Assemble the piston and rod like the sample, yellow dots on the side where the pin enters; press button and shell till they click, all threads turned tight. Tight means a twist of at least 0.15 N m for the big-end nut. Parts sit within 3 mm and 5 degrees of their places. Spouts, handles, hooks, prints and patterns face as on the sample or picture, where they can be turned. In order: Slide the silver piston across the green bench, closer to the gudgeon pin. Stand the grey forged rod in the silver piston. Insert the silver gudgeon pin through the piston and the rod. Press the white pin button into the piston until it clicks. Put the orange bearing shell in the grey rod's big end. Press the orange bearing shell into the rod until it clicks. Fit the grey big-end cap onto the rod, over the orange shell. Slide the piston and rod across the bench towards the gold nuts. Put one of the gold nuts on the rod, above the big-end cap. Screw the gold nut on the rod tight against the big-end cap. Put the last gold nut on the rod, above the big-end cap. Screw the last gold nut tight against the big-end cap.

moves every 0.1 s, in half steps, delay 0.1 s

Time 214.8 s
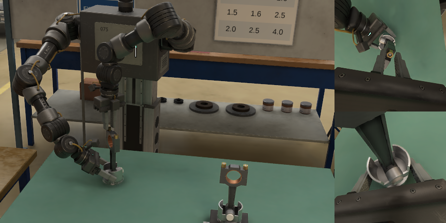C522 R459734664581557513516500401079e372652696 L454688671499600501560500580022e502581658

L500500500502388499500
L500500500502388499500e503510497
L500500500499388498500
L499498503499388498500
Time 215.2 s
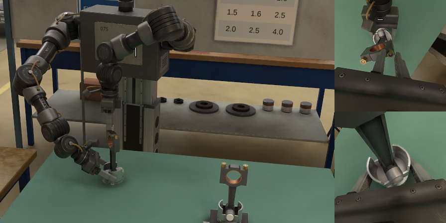C522 R459734664581557513516500401079e371652696 L454688671499600501483499599022e503583657

L499500503500388500500
L500500500500388500500e506514493
L502500499502386499500
L500500500502388499500e505508496
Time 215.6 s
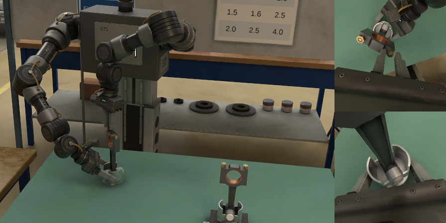C522 R459734664581557513516500401079e372652696 L454688671499600500417499556022e504587655

L500500500500386500500
L500500500499388498500
L501500502502388499500
L500500500502388499500e503510497
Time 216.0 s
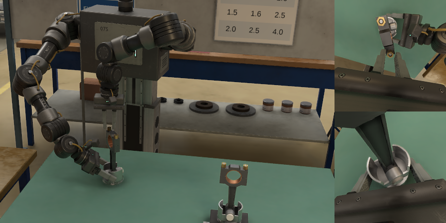C522 R459734664581557513516500401079e372652696 L454688671500600500402500478022e506589654

L500500500500388500500
L500500500499388498500
L501500502502386499500
L500500500502388499500e505512496
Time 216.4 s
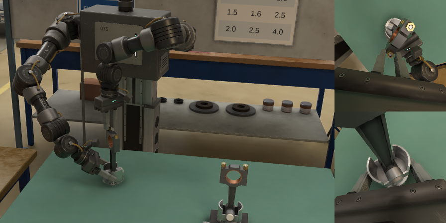C522 R459734664581557513516500401079e372652696 L454688671500600500450500414022e506592653

L500500500500390500500
L500500500499392498500
L500502500500410500500e501510497
L498502501500438500487
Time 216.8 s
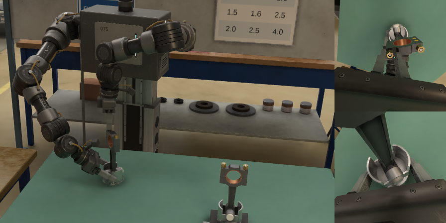C522 R459734664581557513516500401079e372652696 L454688671499600500525500403022e507594652

L501500502500482500500
L501500502500522500500
L500500500500564500500
L500500500500596500500e497488503
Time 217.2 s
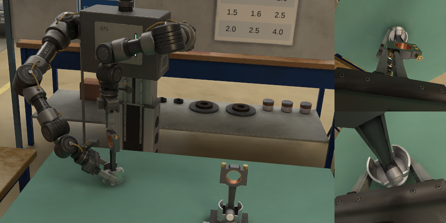C522 R459734664581557513516500401079e372652696 L454688671499600500530500404013e507594652

L500500500500610500500
L500500500500614500490
L500500500500612500500e494482507
L500500500498612501500
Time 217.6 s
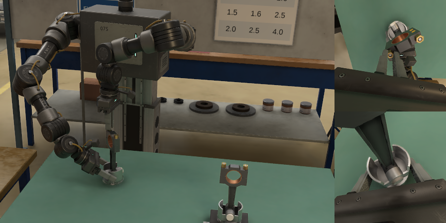C522 R459734664581557513516500401079e372652696 L454688671499600501453500412013e506591653

L500500500498612501500
L500500500498612501500
L500500500498612501500e495486504
L500500500498614501500
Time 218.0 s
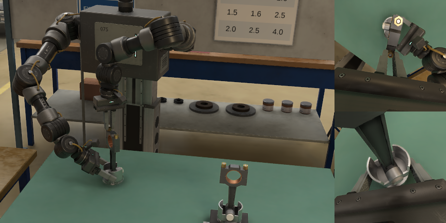C522 R459734664581557513516500401079e372652696 L454688671500600501403500474013e505589654

L500500500498614501500
L500500500500614500500e496484506
L500500500501612502500
L500500500498614501500
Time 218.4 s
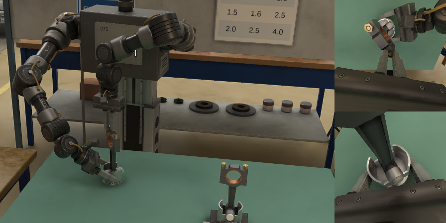C522 R459734664581557513516500401079e371652696 L454688671500600501415499553013e504586656

L500500500498614501500
L500500500498614501500e494484507
L500500500501614502500
L500500500500612500500
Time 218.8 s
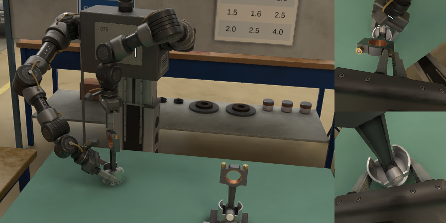C522 R459734664581557513516500401079e371652696 L454688671500600500481500598013e503584657

L500500500500614500500e492484507
L500500500500614500500
L501500502501612502500
L501500502499612503500
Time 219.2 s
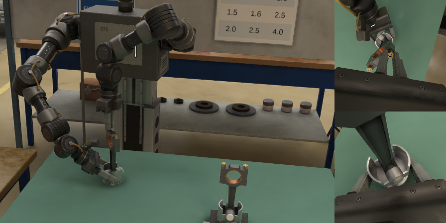C522 R459734664581557513516500401079e371652696 L454689671500600501559500581013e501581658

L500500500500612500500e492484507
L500500500500610500500
L500500500500592500500
L500500500500566500500
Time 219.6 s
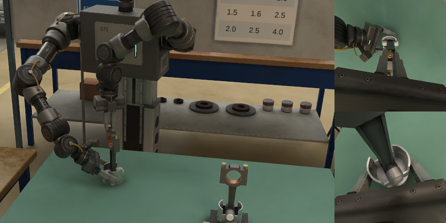C522 R459734664581557513516500401079e372652696 L454689671499600501599501516013e500578659

L500500500500536500500
hold
hold
hold
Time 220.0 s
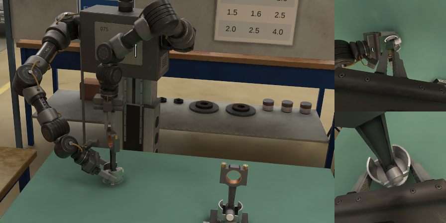C522 R459734664581557513516500401079e372652696 L454689671499600501600501493013e500578660

L500500500500482500510
L500498500500460500509
L500498500500428500500e504502499
L501498502500404500500
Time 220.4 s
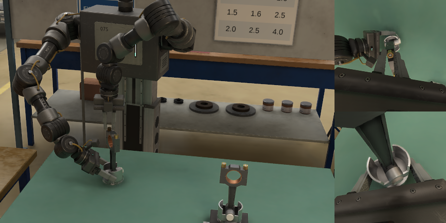C522 R459734664581557513516500401079e371652696 L454688671499600500599501512023e500579659

L501498502500390500500
L500498500502388499500
L500500500502390499500e504510494
L500500500500388500500
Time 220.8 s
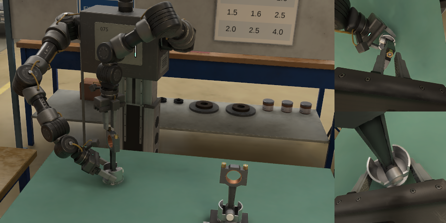C522 R459734664581557513516500401079e371652696 L454688671499600501562500579022e502581658

L500500500500388500500
L500500500500388500500
L500500500502388499500e503510497
L499500503502388499500
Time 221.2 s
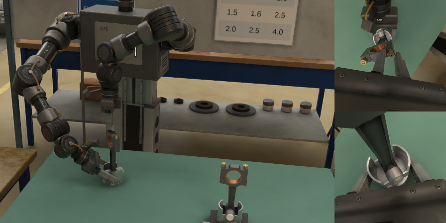C522 R459734664581557513516500401079e372652696 L454688671499600500485499599022e503584656

L500500500499388498500
L500500500499388498500
L500500500500390500500
L500500500502390499500e505510496
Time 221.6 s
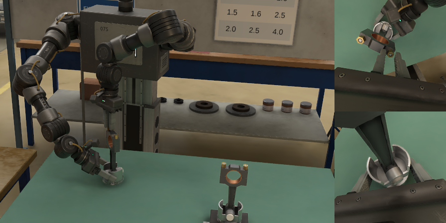C522 R459734664581557513516500401079e372652696 L454688671499600500418499558022e504587655

L501500502502388499500
L498498501500388500500
L500500500500390500500e503510497
L500500500502388499500
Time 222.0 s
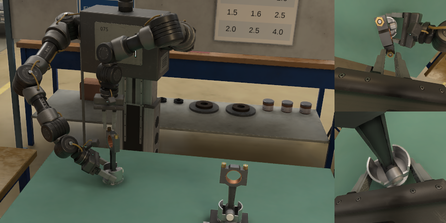C522 R459734664581557513516500401079e372652696 L454688671499600500402499481022e505589654

L501500502502388499500
L501500502499388498500
L500500500499388498500e499506498
L500500500502388499500
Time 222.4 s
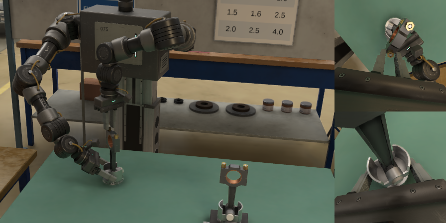C522 R459734664581557513516500401079e372652696 L454688671499600500446500416022e506592653

L500500500502388499500
L500502500500392500500
L500502500500410500500
L501502502500436500500e498502501
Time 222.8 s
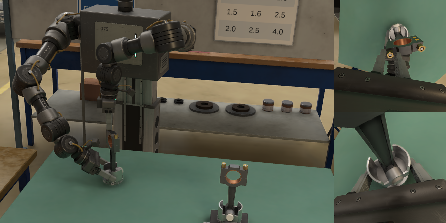C522 R459734664581557513516500401079e371652696 L454688671499600500521500402022e507595652

L500500500500466500500
L500498500500488500500
hold
hold
